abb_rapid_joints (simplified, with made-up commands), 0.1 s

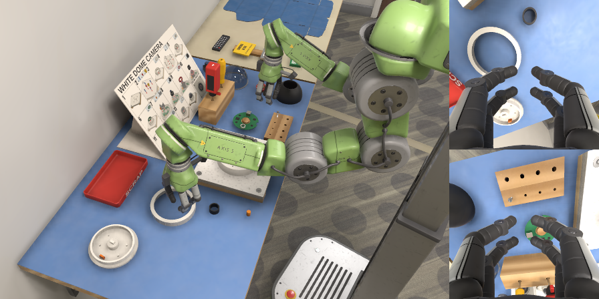R joints -8 -2 35 81 119 150 31, 488 -135 116, 0 1 -100, -11 99 1, 20, tips 18 -18 147, 18 18 147, -18 17 146, -18 -17 146. L joints 30 -16 70 51 50 -134 3, 441 406 131, 0 0 -100, -96 28 0, 19, tips 18 18 146, 18 -18 146, -18 -18 146, -18 18 146. Torso joints 830. Base. Camera -27 900 1042, 38 -57 -72, -82 -57 2
T_ROB_R: MoveAbsJ [-8.3,-1.8,34.7,81.1,118.9,150.2,30.6], v10, fine, tool0;
T_ROB_R: g_MoveTo 20.4;
T_ROB_R: Set_thumb [18.4,-18.3,146.9];
T_ROB_R: Set_index [18.4,18.1,146.9];
T_ROB_R: Set_middle [-18.4,17.5,146.1];
T_ROB_R: Set_ring [-18.4,-17.4,146.2];
T_ROB_L: MoveAbsJ [30.1,-16.1,70.4,51.2,49.6,-133.7,3.4], v10, fine, tool0;
T_ROB_L: g_MoveTo 19.4;
T_ROB_L: Set_thumb [18.5,17.6,146.3];
T_ROB_L: Set_index [18.4,-17.8,146.4];
T_ROB_L: Set_middle [-18.4,-17.8,146.4];
T_ROB_L: Set_ring [-18.4,18.0,146.3];
Set_torso [830.1];
Set_base [0.0,0.0,0.0];

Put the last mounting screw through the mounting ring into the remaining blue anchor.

T_ROB_R: MoveAbsJ [-5.3,-4.0,31.3,83.9,122.5,144.9,30.3], v300, fine, tool0;
T_ROB_R: Set_thumb [18.4,-18.0,146.1];
T_ROB_R: Set_index [18.4,18.8,146.1];
T_ROB_R: Set_middle [-18.4,17.6,146.1];
T_ROB_R: Set_ring [-18.4,-17.5,146.1];
T_ROB_L: MoveAbsJ [30.0,-15.9,70.3,51.1,49.4,-133.6,3.3], v10, fine, tool0;
T_ROB_L: g_MoveTo 19.7;
T_ROB_L: Set_thumb [18.5,17.7,146.2];
T_ROB_L: Set_index [18.4,-18.6,146.6];
T_ROB_L: Set_middle [-18.4,-17.4,146.4];
T_ROB_L: Set_ring [-18.4,18.6,146.3];
